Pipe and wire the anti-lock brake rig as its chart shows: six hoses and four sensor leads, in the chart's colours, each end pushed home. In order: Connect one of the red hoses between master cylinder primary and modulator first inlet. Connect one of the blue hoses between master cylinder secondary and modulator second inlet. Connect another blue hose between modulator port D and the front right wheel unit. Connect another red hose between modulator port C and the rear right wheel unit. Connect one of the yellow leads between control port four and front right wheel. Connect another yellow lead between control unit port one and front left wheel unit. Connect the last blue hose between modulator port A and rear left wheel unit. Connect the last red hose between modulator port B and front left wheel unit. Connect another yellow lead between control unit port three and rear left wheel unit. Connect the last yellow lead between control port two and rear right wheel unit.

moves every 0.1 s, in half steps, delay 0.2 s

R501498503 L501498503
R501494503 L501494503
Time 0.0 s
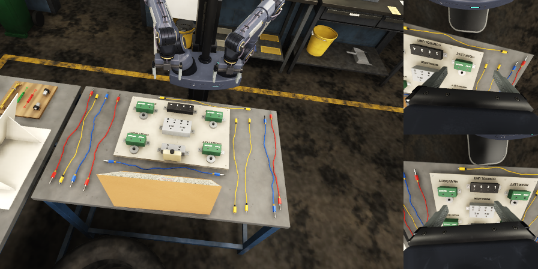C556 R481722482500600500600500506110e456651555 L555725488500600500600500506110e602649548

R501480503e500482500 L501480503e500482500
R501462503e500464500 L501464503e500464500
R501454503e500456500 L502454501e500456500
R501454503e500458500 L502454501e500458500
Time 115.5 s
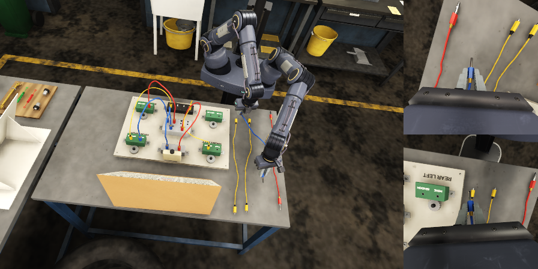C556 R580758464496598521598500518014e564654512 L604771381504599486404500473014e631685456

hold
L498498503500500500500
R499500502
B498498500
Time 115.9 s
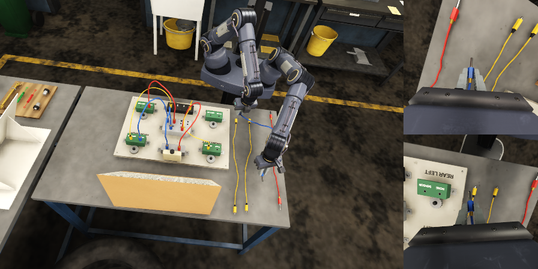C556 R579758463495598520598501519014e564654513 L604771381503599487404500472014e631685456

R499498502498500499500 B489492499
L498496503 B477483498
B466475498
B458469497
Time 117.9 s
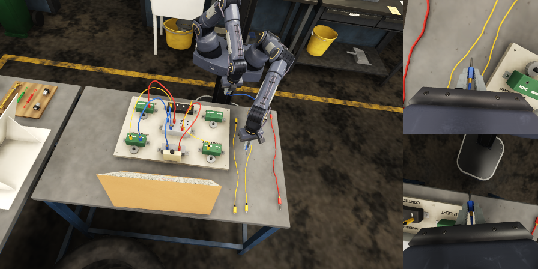C556 R563757499497599516598500519014e548652551 L587770418503600491404500472014e616686492

R427468480469486492500 L478486538522484510500
R415462477466484490500 L476484542524484511500
R409458475467484488500 L475482543524482511500
R406456473469486490500 L474482545524482511500
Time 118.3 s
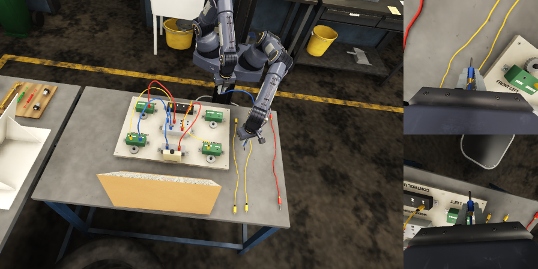C556 R552753494500600498596500528014e539646556 L584769424498600504407500463014e615688491

R406458473469486490500 L473482547523482512500
R403458469468486487500 L470482550525482513500
R406462466469486485500 L468478553524482515500
R408464462469486485500 L465478556523482517500
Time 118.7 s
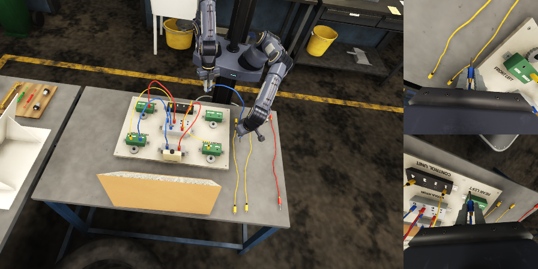C556 R530743487512595472591500541014e514640568 L577765434486596523414500449014e617689490

R414470460469486485500 L461476558523482517500
R420478454471488486500 L460476560523480517500
R431492444474488486500 L455476566523478520500
R451508436476488485500e439546459 L453476567522480521500
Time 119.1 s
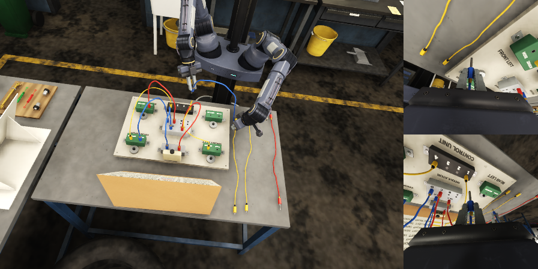C556 R510736478527584453587500550014e495644571 L569760446471589536422500437014e622684492

R478532427480492487500 L454482565520482520500
R505552422485494490500 L457488560519484519500
R524558432490496496500 L469494544513488513500
R535558444 L480500532506492509500
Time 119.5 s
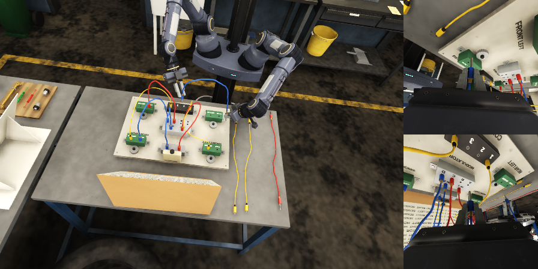C556 R501739465538574444583500556014e486652563 L560756459454578543431500427014e628681494

R537550457498500499500 L487504520503496507500
R532538468 L491506513502498504500
R523528479 L495504508
R516518489 L498502506
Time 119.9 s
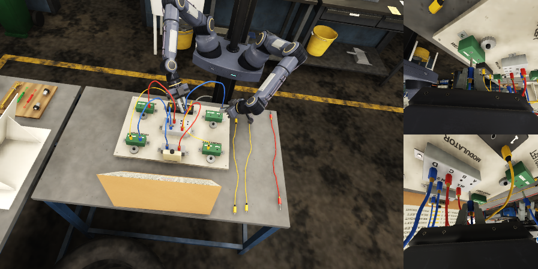C556 R508752451541570442582500557014e483665548 L554756466445571545436500423014e631680495

R509508496 L500500504
R503500499
hold
hold
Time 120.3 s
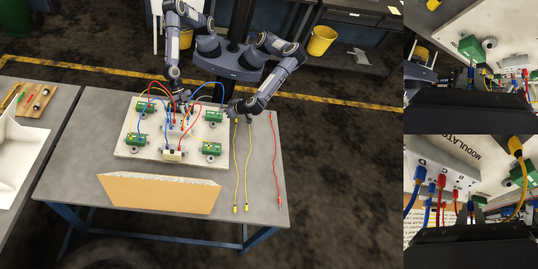C556 R510755448541570442582500557014e484667545 L554757467445571545437500423014e631680495

hold
hold
L502500501
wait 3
R502508504 L501508503
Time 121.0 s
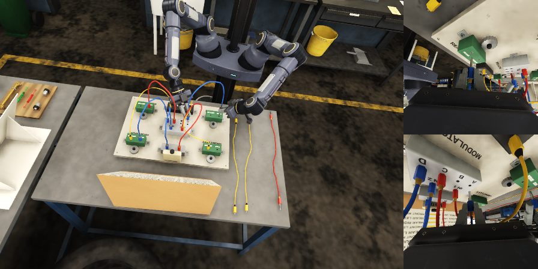C556 R510756448541570442582500557014e484667545 L554757467445571545437500423014e631680494

R502518504 L502516504
R501518503 L502516501
R501514503 L502514501
R501516503 L501516503
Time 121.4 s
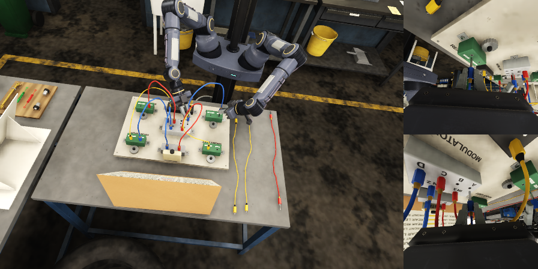C556 R511759448541570442582500557014e483669545 L554760467445571545437500423014e631682494

R501516503 L501516503
R501510503 L502510501
hold
hold
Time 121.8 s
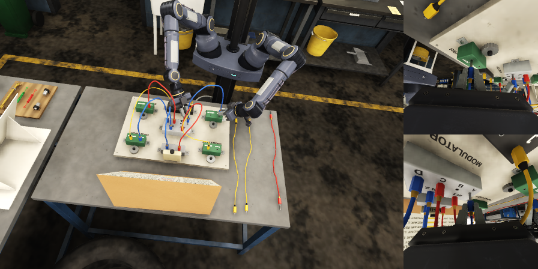C556 R511762448541570442582500557014e482671544 L554763467445570545436500423014e631683493

hold
R499512502 L502514501
R499528502 L502528501
R499536502 L502536501
R499536502 L502534501
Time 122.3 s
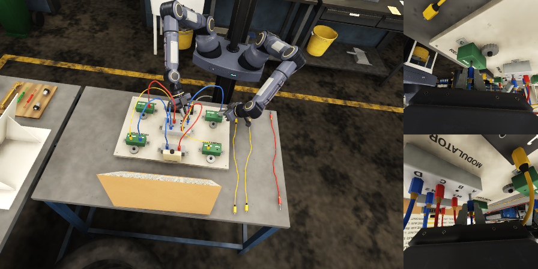C556 R511763449541570442582500557014e480673543 L554765467445570545436500423014e631685492

R500534500 L500536500
R499528502 L502526501
L502518501
hold
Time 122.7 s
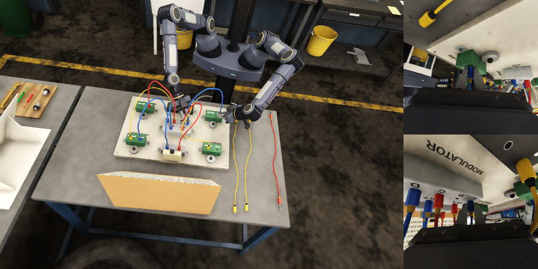C556 R511767448541569441582500557014e479676542 L554769467444569546437500423014e630688491

hold
R499508502 L502510501
R499502502502500501514 L502502501498498496514
R499500502 L502500501
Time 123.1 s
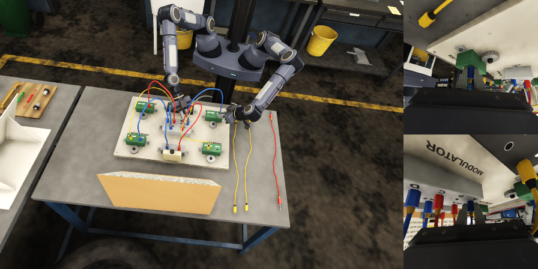C556 R511767448541569441582500557014e479676542 L554769467444569546437500423014e630688491

R499500502501500503500
hold
hold
hold
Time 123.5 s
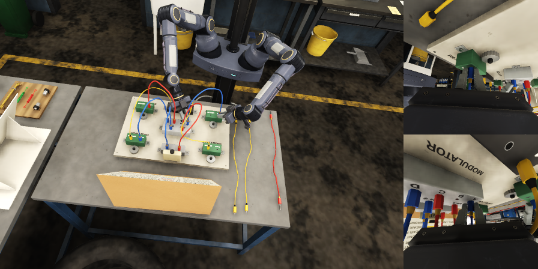C556 R510767448541570441582500557023e479675542 L554769467445570545437500422014e630687491

R500494504
R492484512 L506490499
R484470521 L510480495
R477454533e504462531 L519468493497502498500
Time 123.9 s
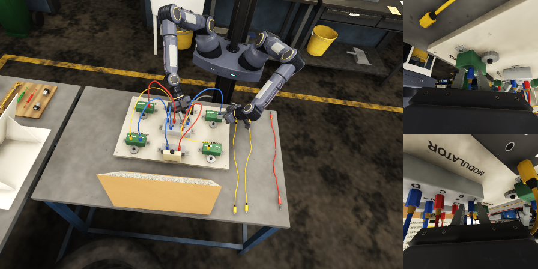C556 R510767449541570442582500557028e479674543 L554768467445571545437500422028e631686492

R471438541e505450544 L528460494496502495500
R473426549 L538454496493502493500
R479422555502500501500 L548450500490504489500
R494420558503500502500 L553448503490506486500
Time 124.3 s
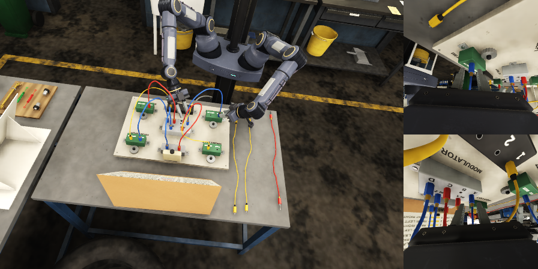C556 R505756456541570441582501557028e479663554 L559761465447573543436500423028e633680495

R510418559503502502500 L558450506486508484500
R526420559505502503500 L562452507483508482500
R539426558508502503500 L563454509482508479500
R550432556508504503500 L561458508481510478500
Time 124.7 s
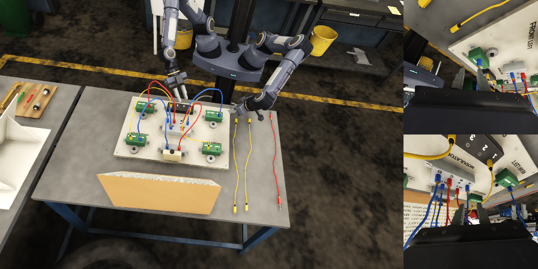C556 R504740467539571442582501557028e484652565 L569752465456581539434500425028e636671501

R558438554508504505500 L557464508480510480500
R567442552508504505500 L555466507480510480500
R573446549510504506500 L556468505480510480500
R571456545512504508500 L550474503480510480500
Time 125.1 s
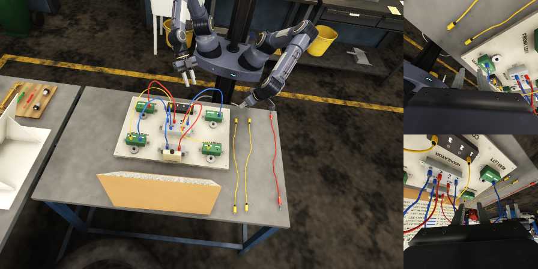C556 R514725479535576445584500554028e494642579 L582743466471591529429500430028e638659511

R572460543512504508500 L547476501477510480500
R574464545515506507500 L544478497475512479500
R572470543516508508500 L541482495477512480500
R563478535516508508500 L533486493479512482500
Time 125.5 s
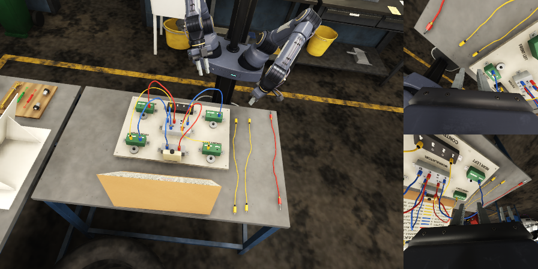C556 R531714490529582451586501551028e502637591 L595736466489599512423499436028e640650523

R547486527515508507500 L527490491479510484500
R532492520513506506500 L518494490483508489500
R521496516511504505500 L512496493488506492500
L505498496493504496500
